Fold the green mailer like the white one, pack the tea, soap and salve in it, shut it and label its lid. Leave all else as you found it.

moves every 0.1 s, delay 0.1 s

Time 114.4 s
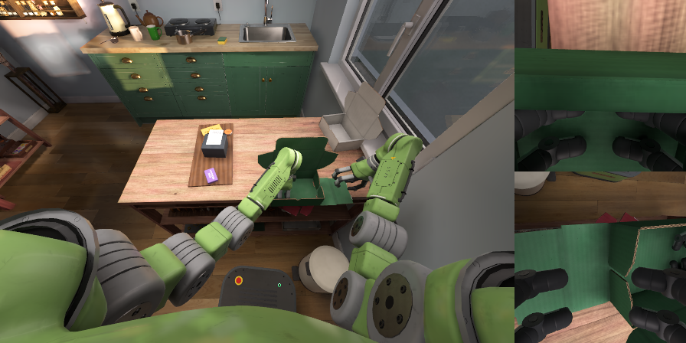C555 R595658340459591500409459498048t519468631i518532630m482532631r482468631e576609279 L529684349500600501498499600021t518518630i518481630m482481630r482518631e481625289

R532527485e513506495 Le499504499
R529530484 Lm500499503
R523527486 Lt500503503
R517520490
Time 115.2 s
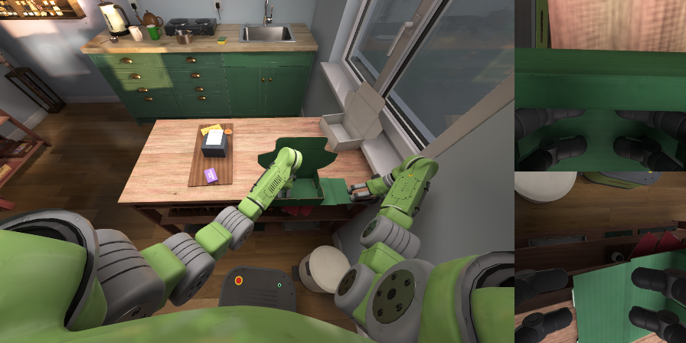C555 R608671333459591500409459498048t519468631i518532630m482532631r482468631e582613276 L529684350500600501498499600021t518519630i518482630m482482630r482519631e481625289

Lt501504503m500498503
hold
Li500498504m500497503
R500501502
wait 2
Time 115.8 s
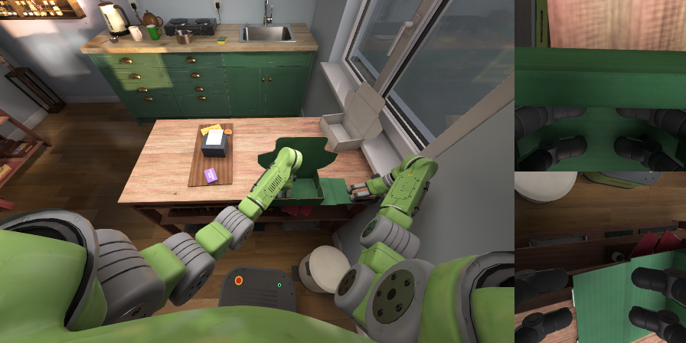C555 R608671333459591500409459498048t519468631i518532630m482532631r482468631e582613276 L529684350500600501498499600021t519519631i518482630m482482630r482520631e481625289

Lt500504503i500497504
hold
R500501501 Lt499504503m500496503r500502503
R500505501
R500510501
R500519500
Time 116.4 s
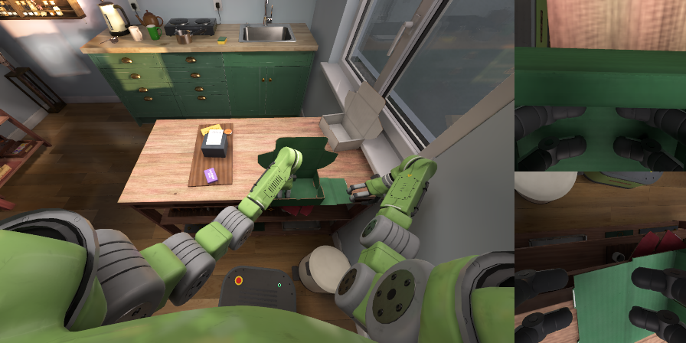C555 R608673333459591500409459498048t519468631i518532630m482532631r482468631e582614277 L529684350500600501498499600022t518519631i518481631m482481631r482519631e481625289

R499526500
R496526500 Lr500503502
R491522501
R485513500 Li500497504
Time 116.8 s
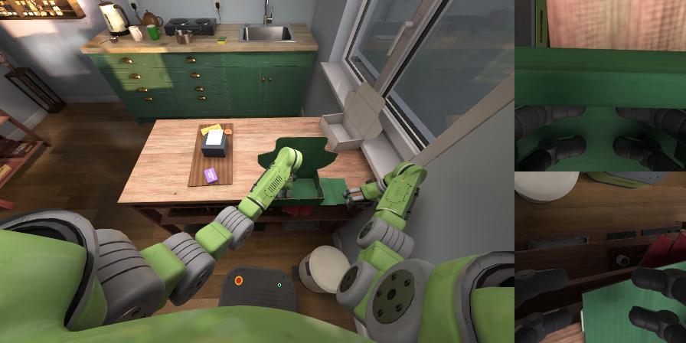C555 R606684333459591500409459498048t519468631i518532630m482532631r482468631e581618276 L529684350500600501498499600022t518519631i518481631m482481631r482519631e481625289

R482503500
R485491500 Lt500503503
R489483499
R492477498500498500500
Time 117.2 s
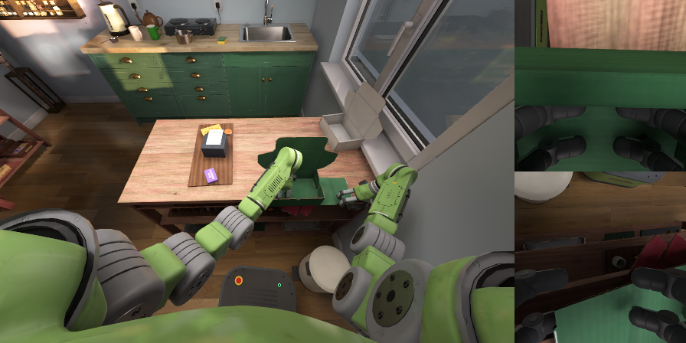C555 R600681333459591500409460498048t519468631i518532630m482532631r482468631e577620274 L529684350500600501498499600022t518519631i518481631m482481631r482519631e481625289

R493474497501497500500
R492473496502495500500
R490473496503492500500 Lt501503503
R488475497505488499500r500501499 Lt501504502i500497503
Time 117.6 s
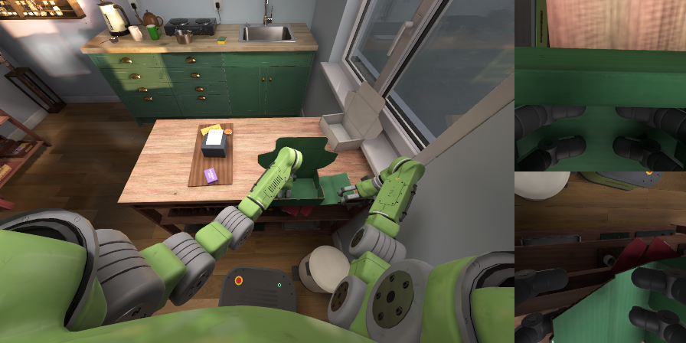C555 R596668331460592500409461487048t519468631i518532630m482532631r482467631e574616271 L529684350500600501498499600022t519519631i518481631m482481631r482519631e481625289

R486477499507486498500t500498502i500503504m500503504r500498503
R485479499509486498500t500498503r500498504 Li500496503
R485481499510485498500i500502504m500503503r500498504
R484484500510485497500t500495507i500504507m500505506r500496508 Lr500503502
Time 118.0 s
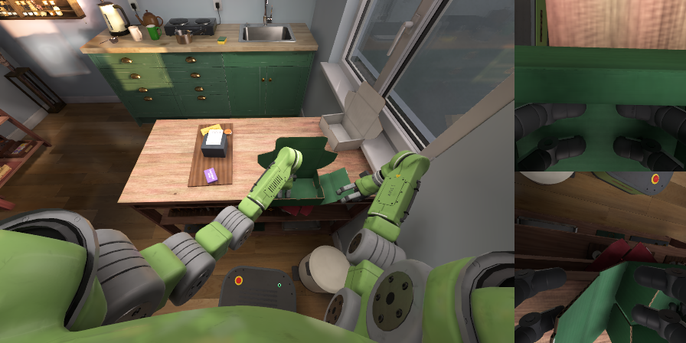C555 R591660330463593504412467466053t519466634i518535634m482535635r482463635e569613267 L529684350501600501498499600022t519519631i518481630m482481631r482519631e481625289

R484485500511486496500t500496506i500504506r500496508
R484487500511486496500r500497506
R484490500511486496500m500500501r500501503 Lt500503503
R485492500511485496500t500497503i500502503m500502503r500499503 Li500496504
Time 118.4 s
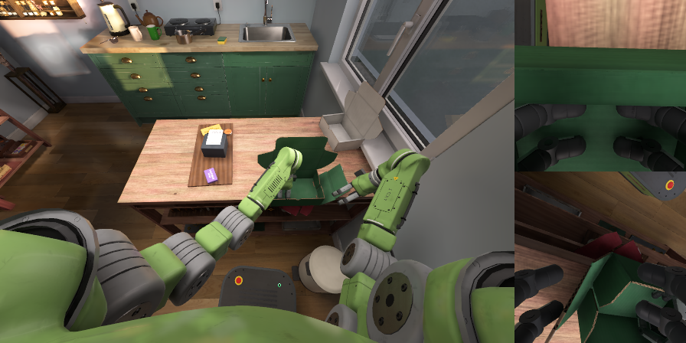C555 R584654330468594514421482442061t519462640i518539640m482539640r482458643e563614261 L529684350501600501498499600022t519519631i518481630m482481631r482519631e481625289

R486493500511485495500r500500503e488501485 Le499504498
R485495500510486495500 Lt499503503
R484496500510486494500
R485498501509485494500r500501499
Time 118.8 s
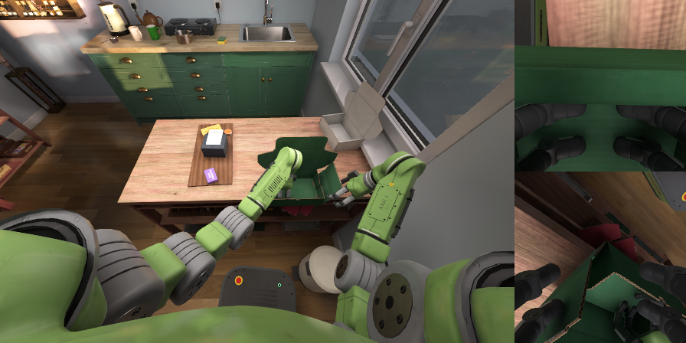C555 R579652330472594521432497426066t519459642i518541643m482541642r482458646e558615254 L529684350500600501498499600022t518519631i518481630m482481631r482519631e481625289

R484499502508485493500
R485500502508485493500r500500498 Lt500502502i500495504
R485501502507485493500r500500498 Lr500504501
R489501502506485493500
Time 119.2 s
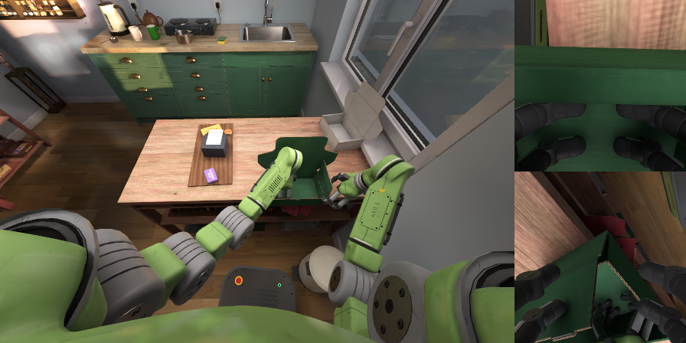C555 R572652331477594526453514413066t519459642i518541643m482541642r482459643e554617250 L529684350500600501498499600022t518519631i518481630m482481631r482520631e481625289

R492501502505484492500
R496502502504483492500r500500499 Lr500502501
R499502503504483492500
R500502503503484492500e500503500
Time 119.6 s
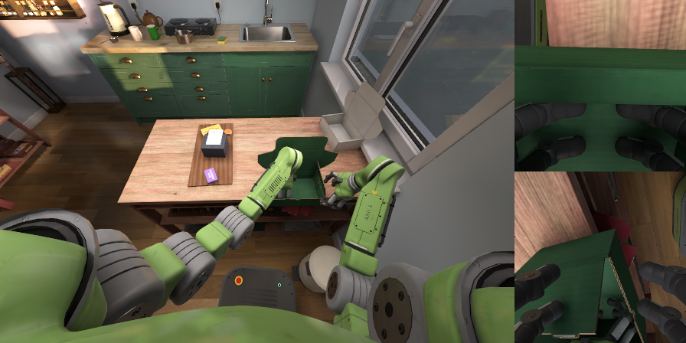C555 R571652332482594527475523406066t519459642i518541643m482541642r482459643e553617248 L529684350500600501498499600022t518519631i518481630m482481631r482521631e481625289

R499502503502484492500e500504501 Le498501497
R499501504501484492500 Lr500501501
R499501504500483492500 Lr500500501
R498502504499483492500r500501500
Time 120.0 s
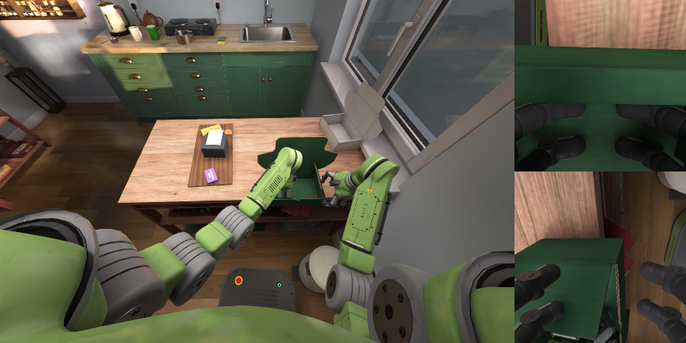C555 R571653333487596525505526403066t519459642i518541643m482541642r482458642e553618249 L529684350500600501498499600022t518519631i518481630m482481631r482520631e481625289

R498501504499484491500
R499501505499484491500r500502500e500502506 Li500495504
R499501505499483492500 Lr500500501
R499501505499483492500 Lt501502502m500498503r500499501
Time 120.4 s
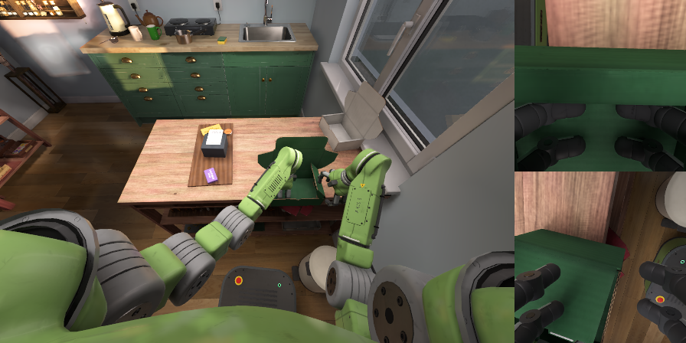C555 R571652335493597521531522408066t519459642i518541643m482541642r482459642e553617252 L529683350500600501498499600022t518519631i518481630m482480631r482520631e481625289

R499502506499483492500
R499502506499483493500
R499502506499482493500
R499503506499482494500r500501501 Lr500499501
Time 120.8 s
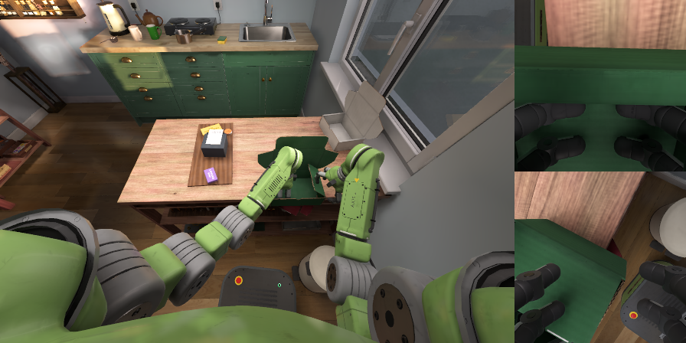C555 R571653337498598519553518417066t519459642i518541643m482541642r482459642e553615254 L529683350501600501498499600022t519519631i518481630m482480631r482520631e481625289

R499503507499482494500e501503507 Le498503498
R499504507500482495500e501504506
R499505507500482497500e501502506 Lm500499503r500499501
R500505508501482498500 Lt500501501
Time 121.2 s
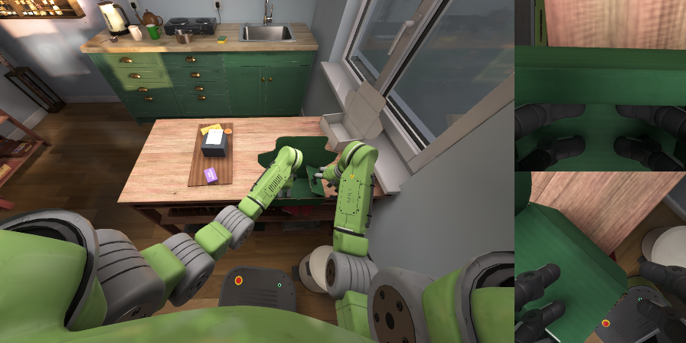C555 R571654340499598518576513437066t519459642i518541643m482541642r482460643e553615257 L529683350501600501498499600022t519519631i518481630m482480631r482519631e482624289

R500505508501482499500 Lr500499501
R500506509501482499500 Lt499501501
R500506509502482500500
R499506509503482501500
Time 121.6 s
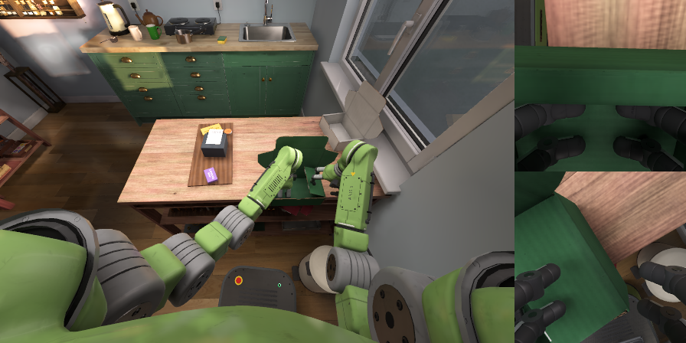C555 R571656343495598520589514457066t519459642i518541643m482541642r482460643e554615260 L529683350501600501498499600022t518519631i518481630m482480631r482519631e481624289

R499506509504482501500
R500506510505483502500r500499501
R500506510506483503500
R499505510506484503500 Li500496504m500500502
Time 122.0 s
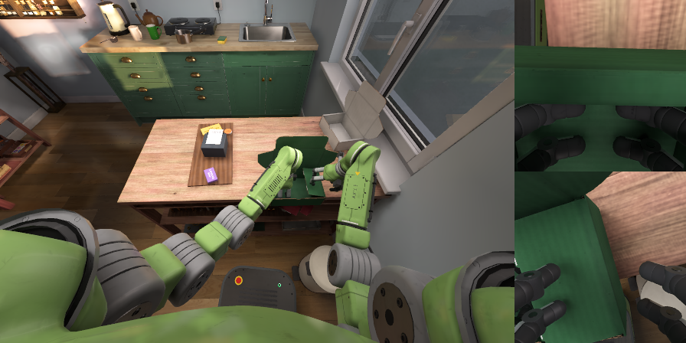C555 R571658347486596524597519482066t519459642i518541643m482541642r482460643e556616261 L529683350501600501498499600022t518519631i518481630m482480631r482519631e481624289

R499505509505485503500r500499500
R499504507504489502500r500499500
R500503505503493501500
R500503502501496500500
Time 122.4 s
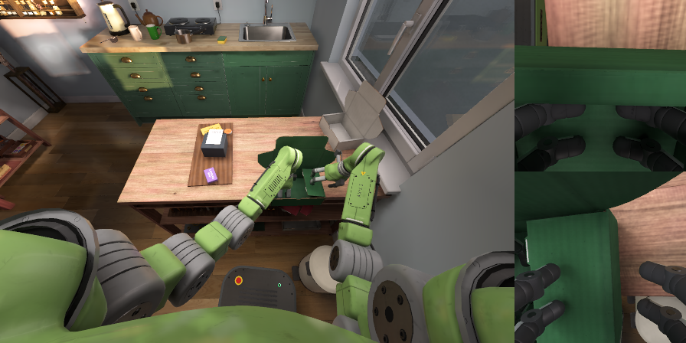C555 R570660350478594526597523501066t519459642i518541643m482541642r482459643e558616263 L529683350501600501498499600022t518519631i518481630m482480631r482519631e481624289

Lt500501500r500500501
R499501501500500500500 Lr500500501
Rr500501500 Lr500500501
R500500500 Lr500499500
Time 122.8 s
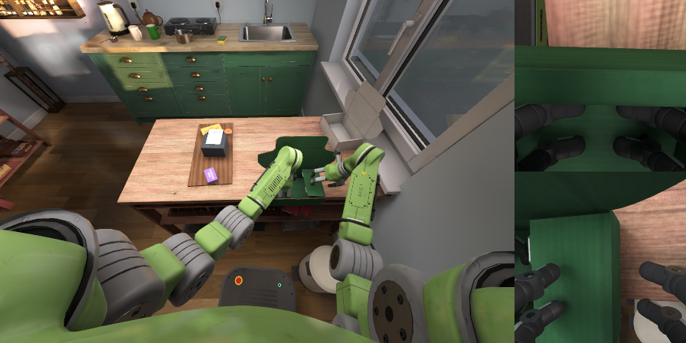C555 R570660350477594526597523502066t519459642i518541643m482541642r482458643e558616264 L529683350501600501498499600023t518520630i518481630m482480631r482519631e481624289

Rt500502497i500497496m500497496r500503496 Lm500500502r500499500
R501503501501501498500t500505493i500495493m500495493r500506493 Lt501500500r500500501
R501506501502501497500i500495493m500495493r500506493 Li500496505r500500501
R502511500503500494500t500503495i500496493m500495493r500506493 Lt501499501
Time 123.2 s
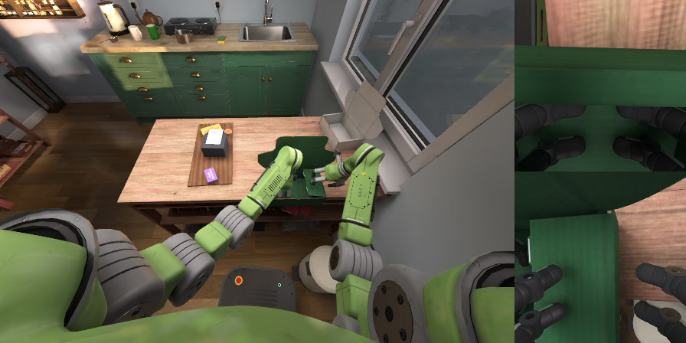C555 R571661350479594527598521501056t519464637i518536637m482536636r482463637e557617263 L529683350501600500498500600023t519520630i518481630m482481630r482519630e481624289

R502514500504500493500i500496494m500495494r500506494
R502515500503500493500t500501499i500495496m500495496r500506496
R502514499501500493500t500502498i500495498m500496498r500506498 Lm500501503
R502516498499500494500t500503496i500496499m500495499r500508500 Lm500500502
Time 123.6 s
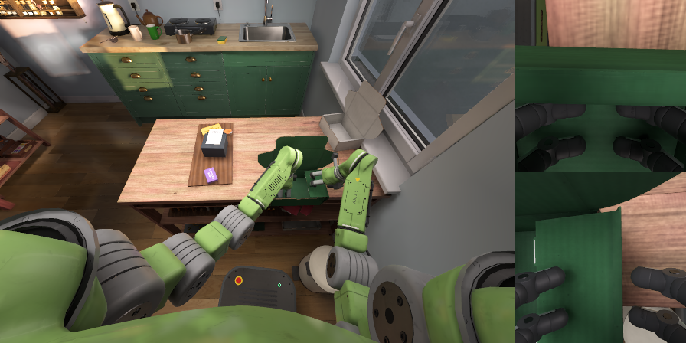C555 R572666350489595531599511502048t519466633i518530631m482530630r482465630e556620260 L530683350501600501498499600021t519519631i518481631m482481631r482519631e482624290

R502516498t500504497i500495500m500495500 Li500495505m500500502
R502514497498500498500t500504498i500495500m500495500r500508501
R502513497498499498500t500504499i500495500m500495500r500503501 Lt499500500
R503513498498499497500t500503500i500495500m500495500
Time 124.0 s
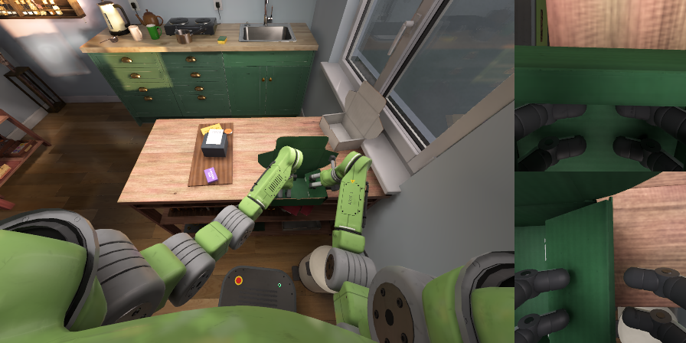C555 R572669350491595528600509502037t519471630i518524631m482524630r482464629e555620260 L530683350501600501498499600021t519519630i518481631m482481631r482519631e482624289

R503513498t500506500i500495500m500495500
R502512498498500498500i500495500m500495500 Li500494505r500501500
R501508498t500499500i500495500m500495500
R501509498498499499500i500495500m500495500
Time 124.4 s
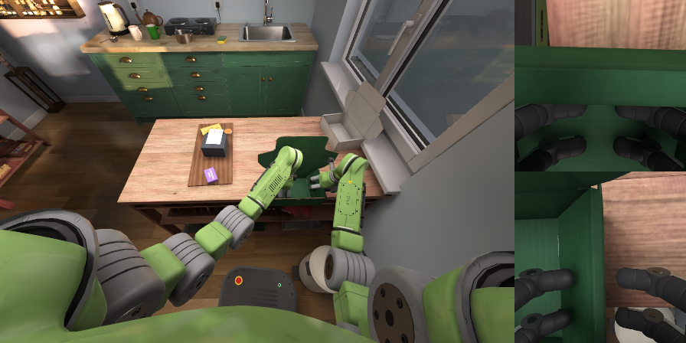C555 R572673348493596526600507501030t519472630i518518631m482518630r482468630e555621259 L529683350501600500498500600021t518519630i518482630m482481631r482519630e482624289

R501508499498499499500i500495500m500495500
R501506499498500499500i500495500m500495500
R500506499498500499500i500495500m500495500 Li500493505m500499502
R500505500i500495500m500495500
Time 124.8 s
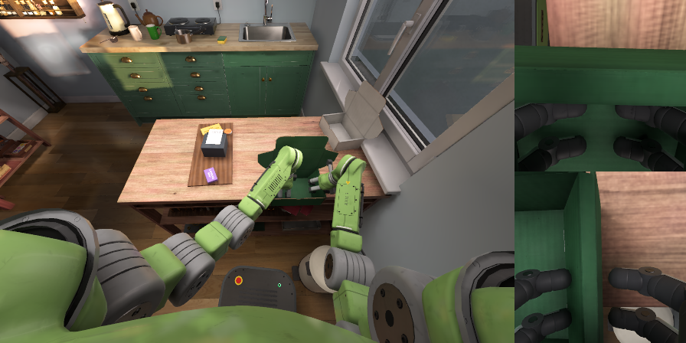C555 R572675348493597523600506502026t519471630i518513631m482513630r482468630e555621260 L529683350501600500498500600021t518519630i518482630m482481630r482519630e482624289

R500503500499500499500i500495500m500495500 Lt500501501
R500502500i500495500m500495500 Lr500500501
Rt500496502i500495500m500495500 Li500493505
R500501500500500499500i500499499m500500499
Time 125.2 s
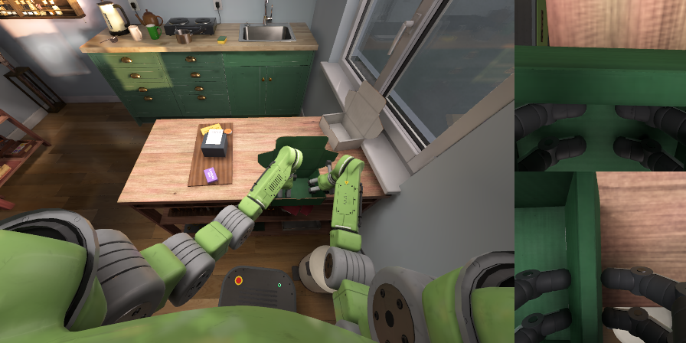C555 R573676348494597523600506502021t519470631i518507631m482507631r482468630e555621260 L529683350500600500498500600021t518519630i518481630m482481630r482519630e482624289

R500501500t500504500i500492494m500492494r500511497
Rt500513496i500484488m500484488r500520492 L497512497i500493505
R499501500499500500500t500517493i500480484m500480484r500525488
Rt500511495i500483487m500483487r500519491 Lr500501501
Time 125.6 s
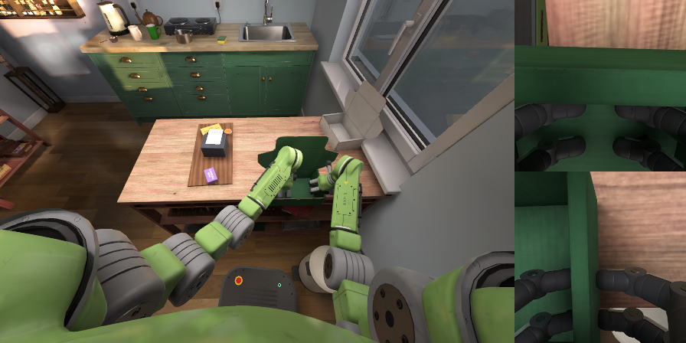C555 R573676347495597522600504502009t519478629i518502627m482503627r482478628e555621260 L529683349500600500498500600021t518518630i518481630m482481630r482519630e481624289

R497499500t500507498m500484488
Rt499504499i500485489r500512495 Lt500502501
R496498500500500500500 Li500493506
Lt500502502
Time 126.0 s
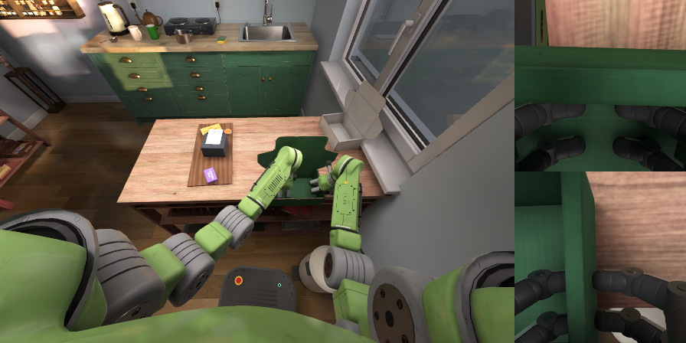C555 R573677347496597522600504501006t518480629i518501627m482502627r482480627e554621260 L529683350500600500499500600021t518519630i518481630m482481630r482519630e481624289

R496499500 Lt500502502m500500503
R496499500499499500500i500485488
Lr500502502
R495499500
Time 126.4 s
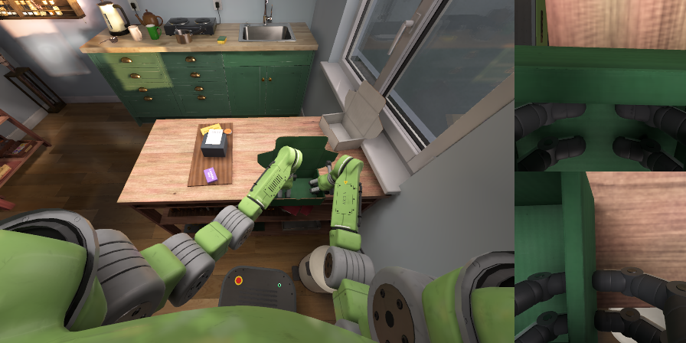C555 R573677347496598521600504502006t518480629i518501627m482501627r482480627e554621261 L529683350500600500499500600021t518519630i518481630m482481630r482519630e481624289

R495499500500500501500 Lt500503502i500492506
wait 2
R495498500
R495498500499500502500
Rm500485487
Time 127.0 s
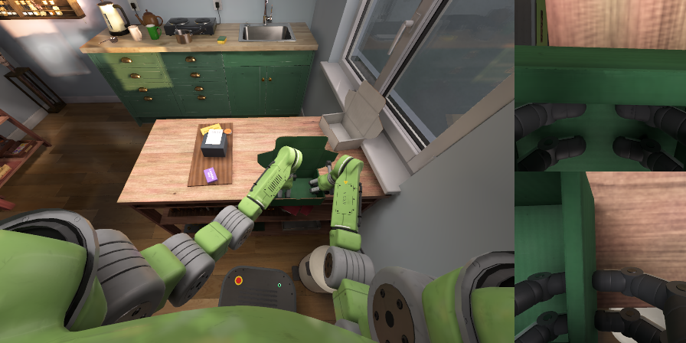C555 R573677347496598521600504501006t518480629i518501627m482501627r482480628e554621261 L529683350500600500499500600022t518519630i518481630m482481630r482519630e481625289

R495499500500499501500 Lt501503502
hold
Lr500503502
L497512497
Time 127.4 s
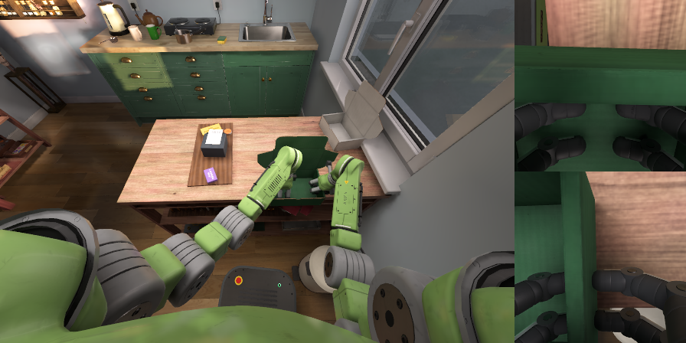C555 R573677347495598521600505502006t518480629i518501627m482501627r482480628e555621261 L529683350500600500499500600022t519519630i518481630m482481631r482519631e481625289

L497509497
R495500500 L497506497
R495501500 L497502497
L497500498i500491505r500502501
R493501501500501500500 L496500500500501500500
R491501502500502500500 L494501503500502500500t499498499r500499499
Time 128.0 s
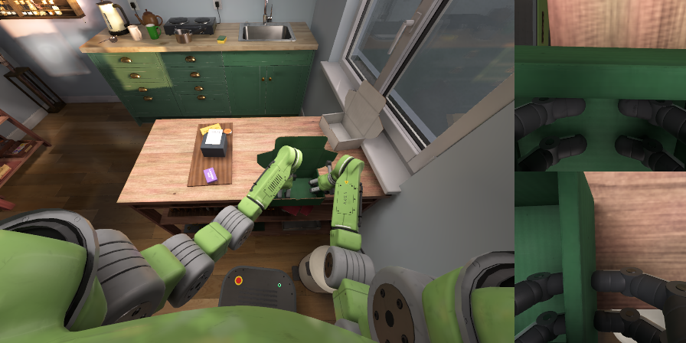C555 R573677347494598521600505502006t518479629i518501626m482501627r482480628e554621260 L528682349500600500499500600026t519521632i518479633m482481633r482521632e481624288

R488501505500504500500i499487489 L490501509500503500500i500495503m500500499r500498499
R485501507500505501500 L488502514500505500500i500497502m500500498r500498499
R483501509500506501500t501506498i499487490m499485488r499513494 L486502517501506499500t500499499i500500501
R482501511500506500500i499487490m499485488r499513494 L485502519501506499500i500501500
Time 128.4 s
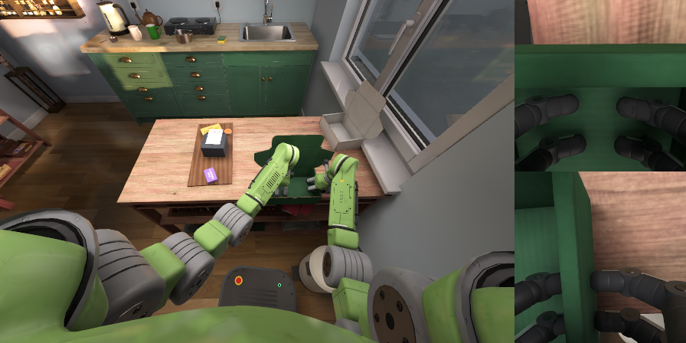C555 R569677350495597522600506496006t518478629i518500626m482501626r482480627e553622262 L525682354500600500504500600028t518519631i518475634m482481632r482519631e480623292

R481502511500507500500i499487490m499485488r499513494 L484502520500506500500i500503499m500500499
R481502511500507500500i499487490m499485488 L484502519500506500500
R482502510500507501500i499487490m499485488 L485501519501506500500i500504500
R482502509500506501500m499485488r499513493 L486500519501507500500i500503500
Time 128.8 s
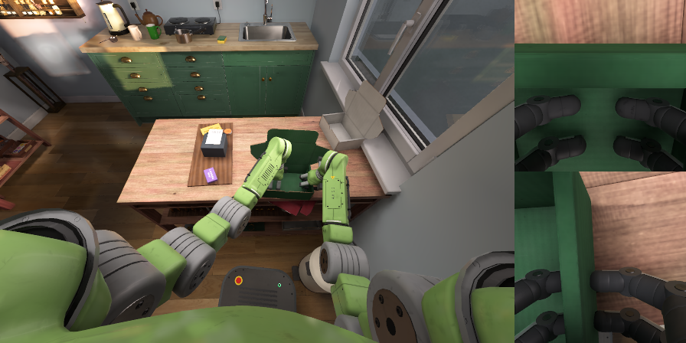C555 R562677354498597522599505487006t519478629i518500626m482501626r482480627e552622265 L519682362500600500512500599025t518519630i518477632m482481631r482519631e479620297

R483502509500506500500i499487490m499485488r499513493 L486500518500506500500i500503499
R484502509500506500500i499487490r499513493 L487500517500505499500i500503499
R487502507500505500500i499487490m499486489r499514493 L490500513501504499500
R491502503i499488490m499486489r499514493 L493499508501503500500i500501499
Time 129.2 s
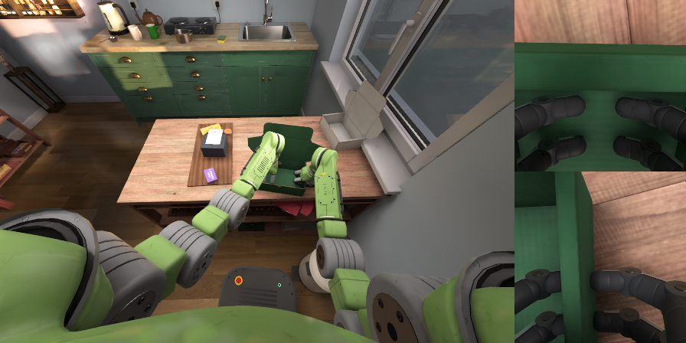C555 R556677358499597523598506479005t519478629i518500626m482500626r482479627e551622267 L514683369500600500521500598022t518519630i518481631m482481630r482519631e477618301

R495502501i499488490m499486489r499514493 L496499503
Rm499486489r499514493
Rr499514493 Li500499500
Ri499488490r499514493
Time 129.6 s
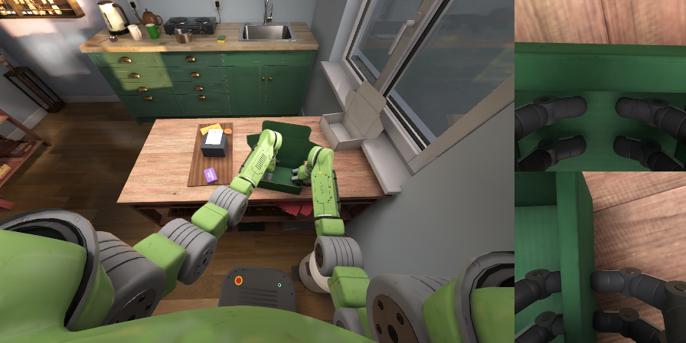C555 R555677359500597523597506478005t519478629i518500626m482500626r482479627e550622268 L512683371500600500523500597021t518519630i518481630m482481630r482519631e477617302

Ri499488490r499514493
Ri499488490r499514493
Ri499488490r499514493 L499499499
Rr499514493
Rr499514493 L499499499
Rr499514493
hold
Ri499488491
Ri499488491 L499501499
R499504499i499488491 L499503499
R499506499i499488491 L499504499
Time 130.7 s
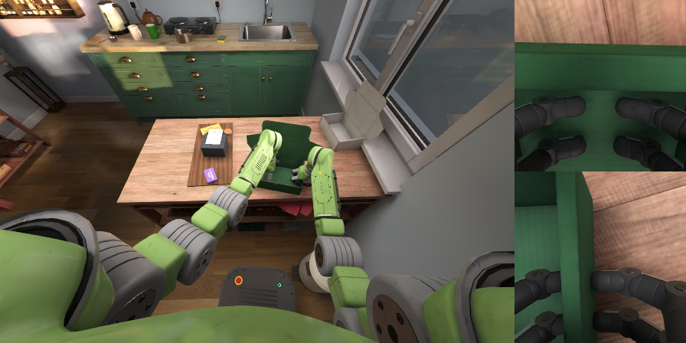C555 R555677359500597523597506478005t519478629i518500626m482500626r482479627e550622268 L512683371500600500523500597022t518519630i518481630m482481630r482519631e477617302

R499508499 L499505499
R499509499m499487490 L499506500
hold
Rt500503499i500494496m500493496r500508498 L499506499m500500501
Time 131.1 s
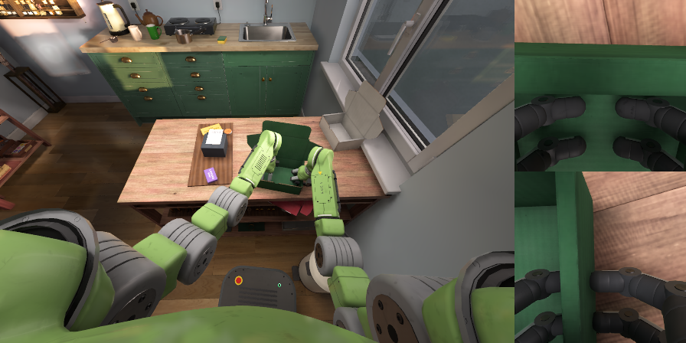C555 R555677360500597523597506478006t519478629i518500626m482500625r482478627e551622269 L513683372500600501522499597022t518519630i518481630m482481630r482519630e478617303

Rt500501500i500499500m500499500r500501500 Lt500501501
Rt500499500i500501500m500501500r500500501 Li500501502r500501501
R498508499499501500500t500498500i500502500m500502500r500499500
Rt500497500i500502500m500502500r500498500
